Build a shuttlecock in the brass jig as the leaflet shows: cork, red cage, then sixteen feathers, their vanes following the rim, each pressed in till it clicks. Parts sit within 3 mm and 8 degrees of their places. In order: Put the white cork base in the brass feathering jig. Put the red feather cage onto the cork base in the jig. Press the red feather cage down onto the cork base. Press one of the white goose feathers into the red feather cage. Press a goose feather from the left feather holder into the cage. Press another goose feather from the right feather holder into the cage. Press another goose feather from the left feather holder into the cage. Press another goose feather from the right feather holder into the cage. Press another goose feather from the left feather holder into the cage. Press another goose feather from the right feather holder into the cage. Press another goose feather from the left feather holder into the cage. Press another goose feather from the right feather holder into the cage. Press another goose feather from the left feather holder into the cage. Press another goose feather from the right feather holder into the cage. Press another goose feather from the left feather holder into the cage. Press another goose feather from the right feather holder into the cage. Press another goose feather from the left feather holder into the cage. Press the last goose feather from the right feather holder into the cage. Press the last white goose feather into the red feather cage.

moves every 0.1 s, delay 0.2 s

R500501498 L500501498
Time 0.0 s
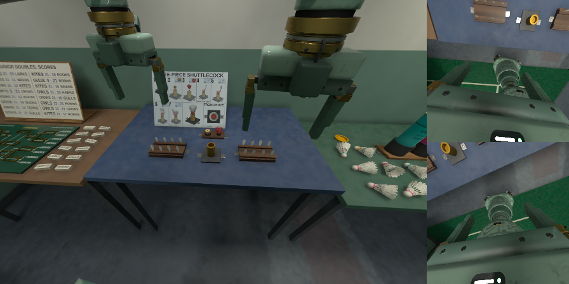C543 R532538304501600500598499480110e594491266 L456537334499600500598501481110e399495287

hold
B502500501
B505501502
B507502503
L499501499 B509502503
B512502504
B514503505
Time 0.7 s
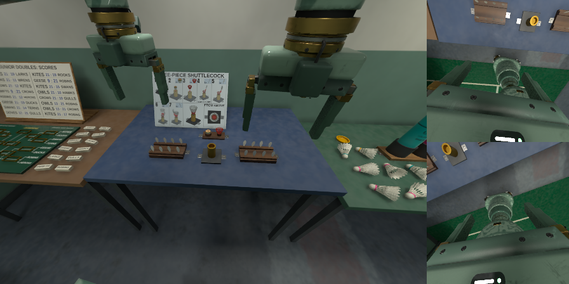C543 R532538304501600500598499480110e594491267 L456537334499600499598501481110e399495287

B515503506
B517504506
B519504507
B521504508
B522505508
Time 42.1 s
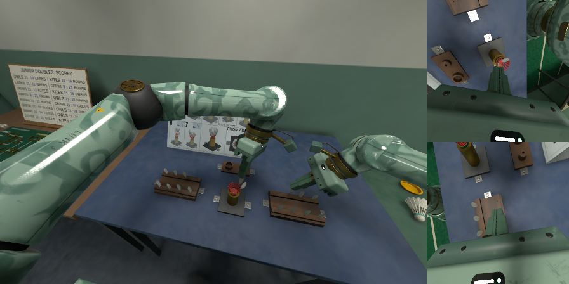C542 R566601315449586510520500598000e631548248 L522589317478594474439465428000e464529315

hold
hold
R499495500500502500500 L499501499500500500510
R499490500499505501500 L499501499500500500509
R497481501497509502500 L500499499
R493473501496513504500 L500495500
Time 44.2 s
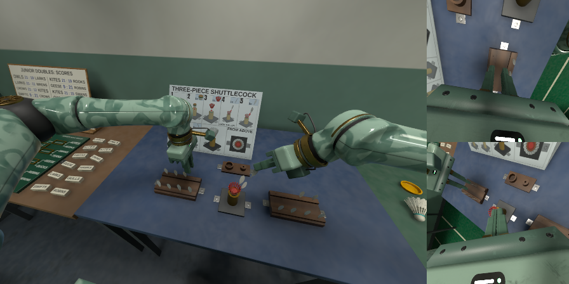C542 R529578316449578536583533545000e623537265 L477600329507600496479498402016e403537308

R496511498
R497507499
R498505499
hold
hold
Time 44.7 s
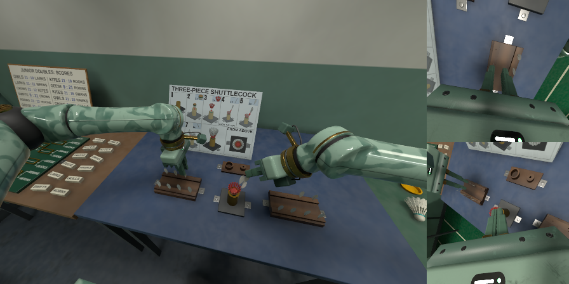C542 R526584315449578536583534544000e621540267 L474602330508600497481499402016e402538308

hold
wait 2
R500500500 L499501501501500499500
L498503503
R499501499500501500500 L495505505500500498500
R499501499 L494507507499500498500
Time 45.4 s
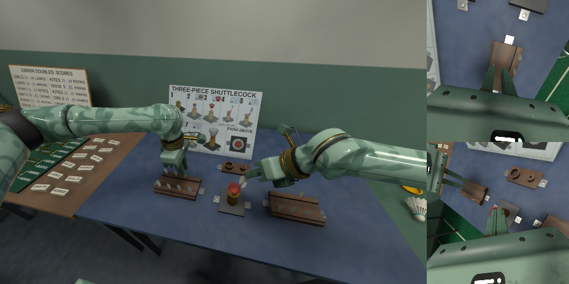C542 R526585315449578536583534544000e621540267 L473603331509600498480500402016e401538307

R498502499 L495508507500500498500
R498504499 L497508505
R498506499 L498508502500500499500
R498506499 L499506500
R498505499499500500500 L500503500
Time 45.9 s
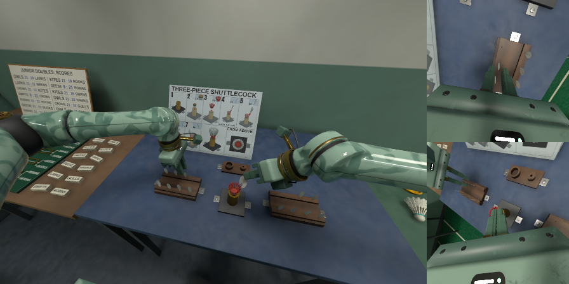C542 R525587315449578536583534543000e620541267 L471607333511599497480500402016e399541306

R498504499 L500501500
R499503500
hold
hold
L500500500500500500484
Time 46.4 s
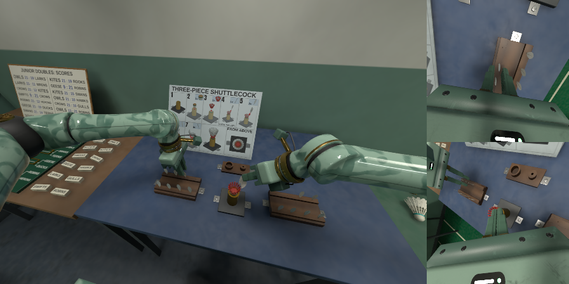C542 R525588315449578536583535543000e620542268 L471608334512599497480500402016e399542306

hold
hold
hold
hold
hold
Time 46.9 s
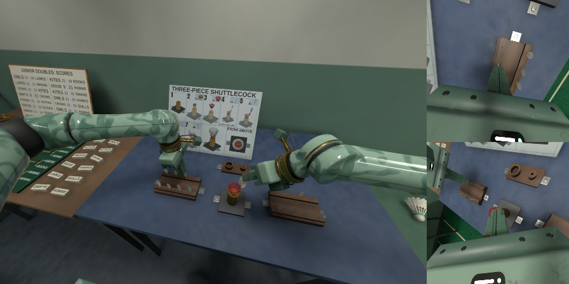C542 R525588315449578536583535543000e620542268 L471608334511599497480499402000e399542306

R499501499500500499510 L500498500
R499500499500500499509 L500495500
R500497500500500500500 L501489500500501500500
R502495500 L503482500499501501500
R504493500500499499500 L509474499497501502500
R507492499500497498506 L517467498495502504500
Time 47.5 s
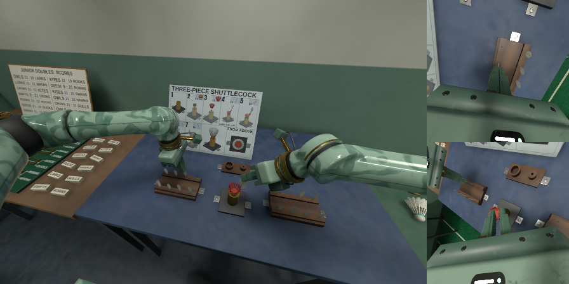C542 R525588315449578536584534543010e620542268 L472604334511599496480499402000e400540306

R515492499500493496500 L527464497494503505500
R522492499500489493500 L536464496493503505500
R526495498500486491500 L542468494492504505500
R528498497499484490500 L546472493492504505500
R529501497499484489500 L549477491493503505500
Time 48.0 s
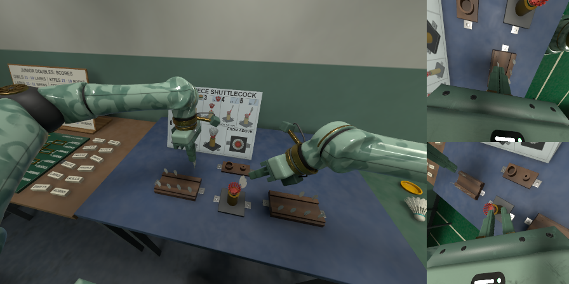C542 R534584315453583529579526555016e623537264 L487586332503599485475486404000e418528314

R530503497500484489500 L551482489493503505500
R530506497500484489500 L551490486493503505500
R529508497499484489500 L548497484493503504500
R528509497499484489500 L538506481494503504500
R527510497500484489500 L526513481495502503500
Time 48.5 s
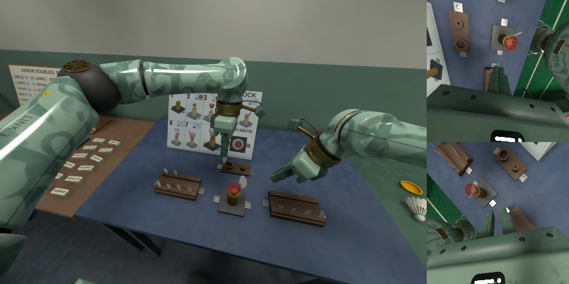C542 R549587313463592515563513577016e626535260 L514578327492596472472471409000e450521317

R527511497500484489500 L513515484
R526513497499485489500 L504514489
R526514497499485489500 L499511494
R525515496500484489500e502500497 L498507497500500500500
R523516496500485490500e502501497 L499503498
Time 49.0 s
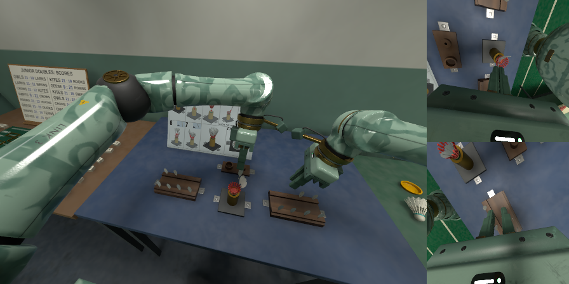C542 R564593312479598506540503592016e627536258 L521585320489594468471466411000e458526316

R521517497500487491500e501503499 L499502499
R516514498499491494500 Le500498500
R510510498500495496500
R505505498
hold
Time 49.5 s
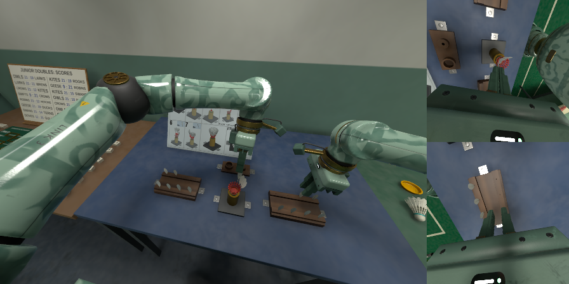C542 R574601310491600502520500598016e628537256 L520586319489594467471466411000e458526316

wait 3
L500499499
hold
hold
R501501501499500499500
R503503503499500498500 L500500500
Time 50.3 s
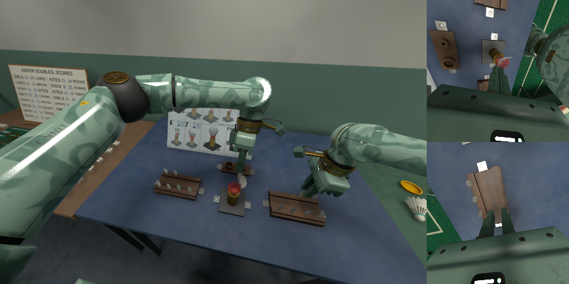C542 R574601310492600503520499598016e628537256 L520586319489594467471466411000e458526316

R505506504499500496500 L500501500
R506508505499500496500 L500502499
R505508504499500497500 L500503498
R503508502500500498500 L499504498
R501507501 L498505498
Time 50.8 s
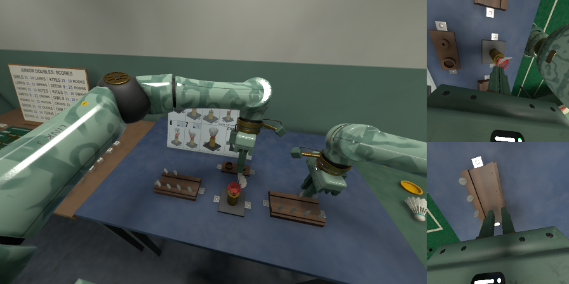C542 R576604312497600500520500598016e626538259 L521587319489594467471466411000e458526316

R500505500500500499484 L498506497500500499500
L498505497
L498504498
hold
L500502499
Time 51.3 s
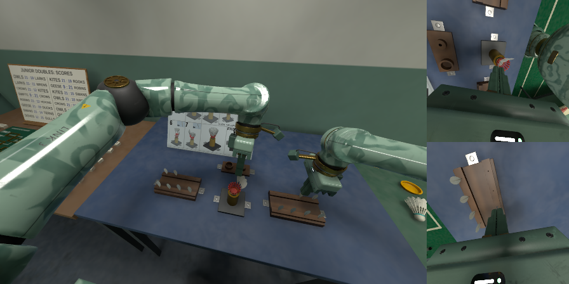C542 R577607313499600500520500598000e626539260 L520590318489594468471466411000e456528317

hold
hold
R500498499 L499501498500500500510
R500496500 L500500499500500500509
R499490500500499500500 L500499500
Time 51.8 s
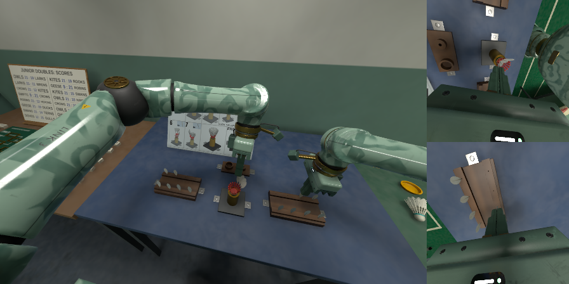C542 R577607313499600500520500598000e626539260 L520590318489594468471466411008e456528317

R497483501499497501500 L500496500
R491474503496494501500 L499493501
R483467506494491501500 L495491504501500499508
R472464510493488502500 L484491507503499498500
R463465512492487503500 L471493510505498497500
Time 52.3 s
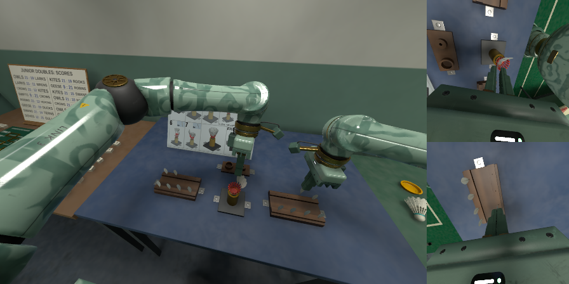C542 R573596314497600495512505599000e623534264 L519588319490594468471466410015e455527317

R456469512492486502500 L460496512506497497500
R453474512492486502500 L452501513507497496500
R451478513492486503500 L449506512508497496500
R449482512492487503500 L448510511508497496500
R447487511492487502500 L448513511508497496500
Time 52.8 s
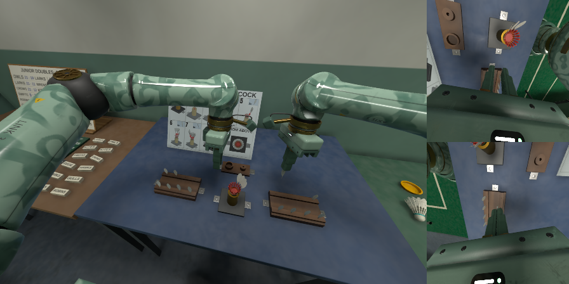C542 R551581321496598479487520597000e604525281 L498587325498598479473479406016e430526317

R447491509492486502500 L448516510508497496500
R448497505493487503500 L451520509508496497500
R452505501493488503500 L456521509507496497500
R463512495495490502500 L465519507506498498500
R475516492497494501500 L474516505504499498500
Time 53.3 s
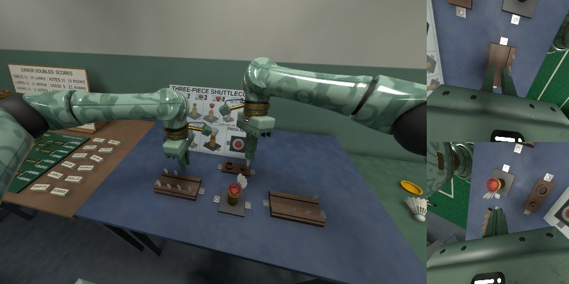C542 R523578325499593464463533587000e575525293 L472597330506600493479495402016e402534307

R489515492499497501500 L486511502502499499500
R497512493 L494506501
R501508495
R501506497
hold
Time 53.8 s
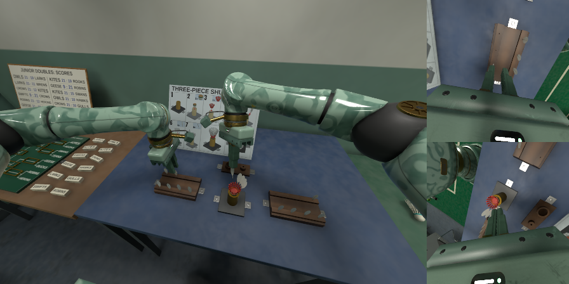C542 R516585321500592461457535583000e570530294 L464602332508600497480499402016e395537303

hold
hold
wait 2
R500500499500500501500 L499501501500500501500
R501500498500501501500 L498503503
R501501498501501502500 L497505505501500502500
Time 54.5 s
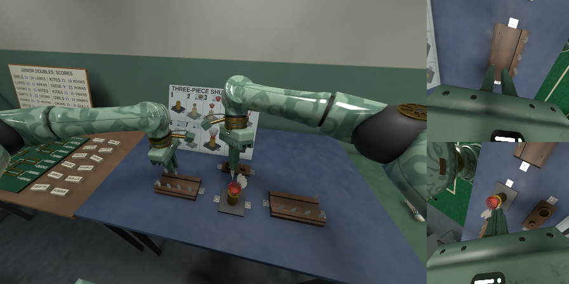C542 R517586321500592461457535583000e571530294 L464602332507600497480499402016e395537303

R501502498 L496507506501500503500
R501503498501500501500 L497509505501500503500
R501504498 L499509504
R500506497 L499507502500500501500
R501506497500501500500 L499505500500500501484
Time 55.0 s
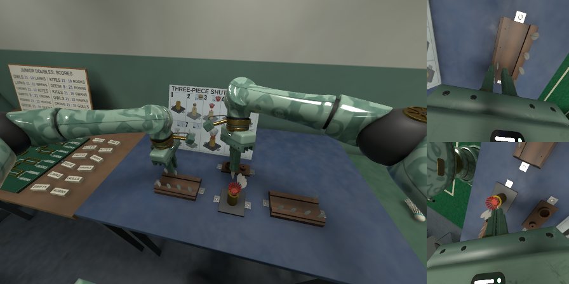C542 R517587320497593463457533584000e574532294 L463606335503600498480499402016e397539304

R501506497
R501504498
R500503499
R500502499
hold
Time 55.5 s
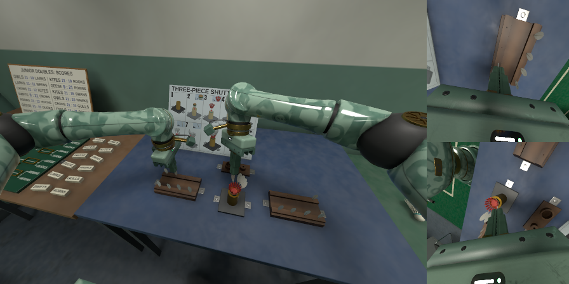C542 R517589320497593463458532585000e575533294 L462608335502600498480499402000e397540305

hold
R500501499499500500510 L500498500
R500500499499500500509 L501496500500499500500
R500499499 L501490500500498499500
R500496500 L502483499499496499500
R502493501501501501500 L505475498497491499500
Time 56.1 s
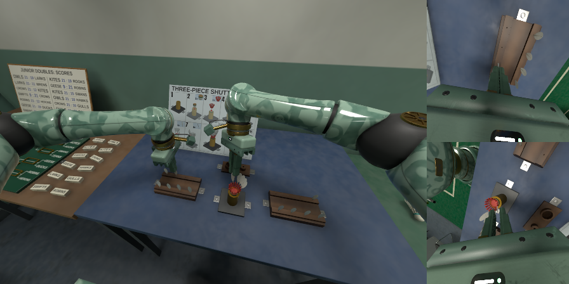C542 R517589319497592462458533584008e574533294 L462606335502600498481498402000e397539304

R507491501501502502508 L509471498495487499500e507479504
R518491500503505503500 L515469496494484499500
R529491498504509504500 L521470495494483499500
R540494494505513506500 L525472493494482499500
R548499492506515507500 L528475492493482499500
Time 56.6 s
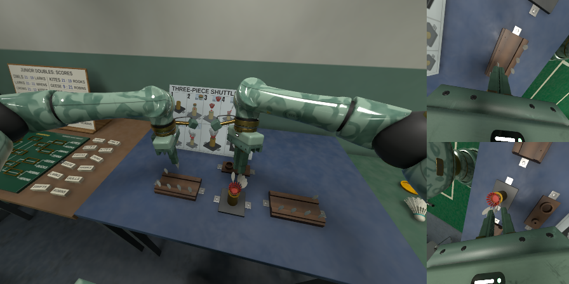C542 R524586320490594466463528589016e585532291 L469591334506599491505491401000e401529307

R551503491506515507500 L530478490493482499500
R551506490506515507500 L532481490494482498500
R550509489506516508500 L533484490494482498500
R551511489506516508500 L533487489494482498500
R551513489506516507500 L534490487493482498500
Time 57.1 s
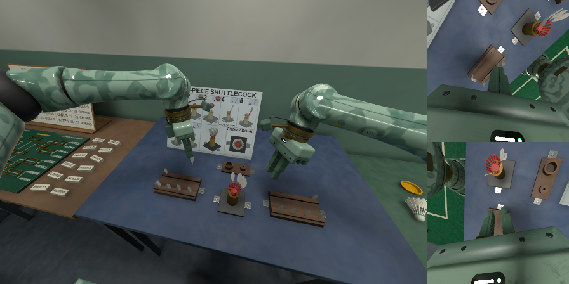C542 R550588315470594483487513598016e616537272 L485580330512598483537480410000e411521311

R549515489506516507500 L534493487493482498500
R545517489506515507500 L534497486494482498500
R541519490506514507500 L533502485494483498500
R532517492504510505500 L529509485495485499500
R522514495503507503500 L523514486496488499500
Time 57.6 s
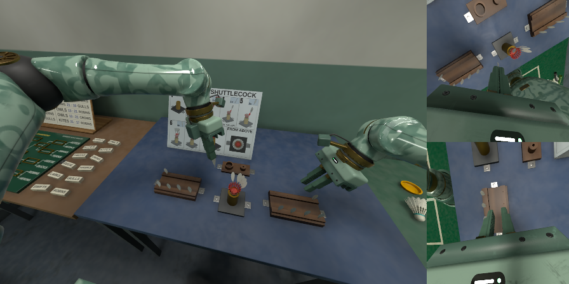C542 R575596310456590505514502599016e634545243 L503578323522595478564469430000e422518314

R511508498 L515515489497493499500
R504504499 L509514492499497499500
L504511495
L502507497
hold
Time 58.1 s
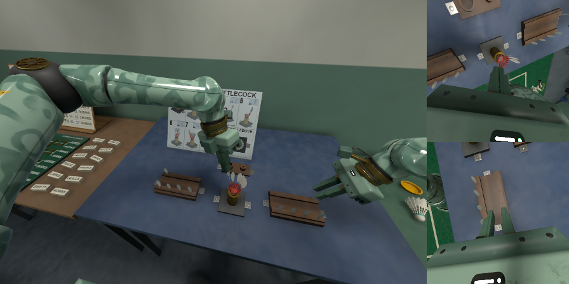C542 R582601309454588510520500598016e636546237 L511585318525594477572466439000e427521316

L500501499
hold
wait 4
R501501501500500499500 L500500500
R503503502500500498500e499497504 L500501500500499500500
R505506504499500497500 L500501501
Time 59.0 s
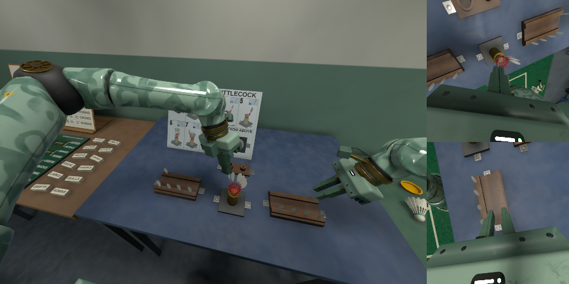C542 R582601309454588510520500598016e635546237 L511586318525594477572466439000e427521316

R506508505499500496500 L500501501500498499500
R505510504 L501501500
R503509502500500498500 L501502499
R501507501 L501503498
R500504500500500500484 L500504498
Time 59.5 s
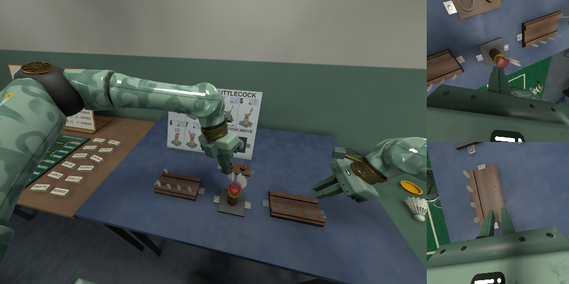C542 R584605311458590508520500598016e635546240 L511587318526594477573465441000e427522316

R500502500 L500505497501501499500
L501506497
L501505497501501499500
L500504498
R500498500
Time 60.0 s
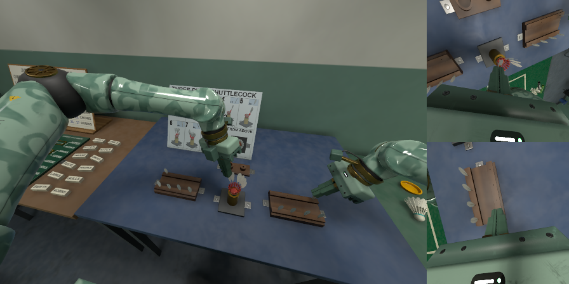C542 R584607311458591508520500598000e635547240 L512590317527594478572465440000e427524316

R500496500 L500502499
R500491500
R500488499
R500489499
R500493500
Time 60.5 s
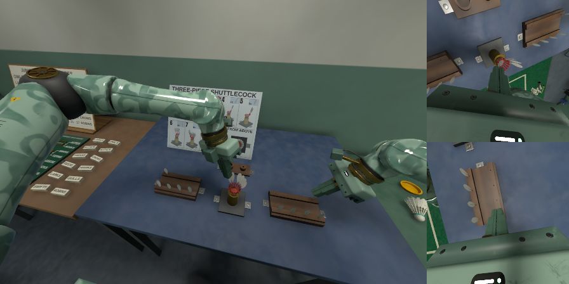C542 R584604311459591508520500598000e635546240 L512590317527594478571465439000e427524316

R500496500
hold
hold
hold
R499495500 L500501499500500500510
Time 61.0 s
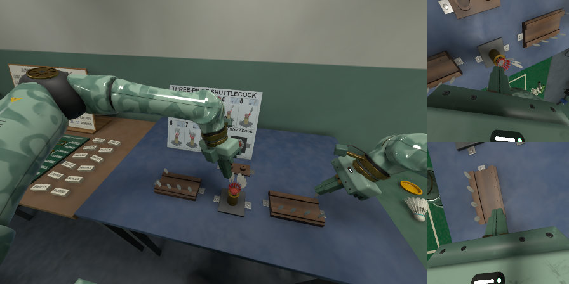C542 R585602311459591508520500598000e635545240 L512590317527594478571465439000e427524316

R497489501499499500500 L500500500500500500509
R491479504497498501500 L500498500
R483471506495497503500 L499495501
R473467509494496504500 L496493502500502500500
R463467511493495504500 L492492504501504500508
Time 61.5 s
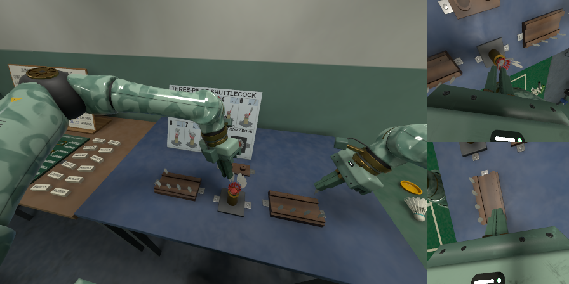C542 R581594313457590504517504598000e633543244 L512590317527594478571465439008e427524316

R457470513493494504500 L485492506503507501500
R453475514493494504500e477487541 L477492509504511501500
R450479514493495504500 L470494510505515501500e480496494
R449483513493495504500 L466498511506517501500
R448487511493495505500 L465501511507518501500
